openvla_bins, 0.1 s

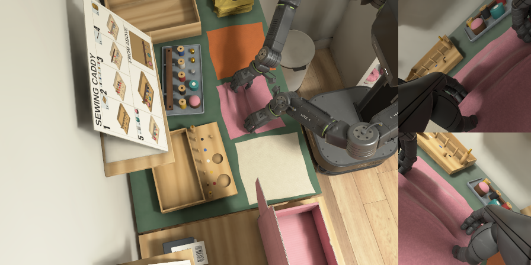R 179 -182 1611, 4 36 93, -96 26 -6, 30, tips 13 23 104, 18 66 105, 3 65 105, -10 61 102, -23 63 92. L 222 -36 1554, 4 36 93, 96 -26 6, 34, tips 13 -20 104, 18 -67 105, 3 -65 105, -11 -64 102, -23 -65 92. Base. Camera 1458, -4 -36 -93

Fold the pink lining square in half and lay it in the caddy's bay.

128 128 128 128 128 128 72 128 129 128 128 127 128 128 127 128 128 127 128 128 128 128 128 128 128 128 128 128 113 128 127 128 128 130 128 128 129 128 128 128 128 128 128 128 128 128 128
